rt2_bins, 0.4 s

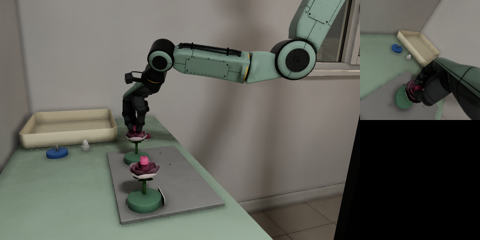R 648 -119 134, 0 -1 -100, 61 -79 1, 13, tips 19 40 147, 32 71 149, 6 75 149, -14 52 68. Camera 510 713 387, -1 -96 -26, -100 0 2

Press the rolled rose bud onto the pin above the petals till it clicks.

0 127 127 147 128 128 128 181 129 121 128 127 136 128 129 133 128 128 126 136
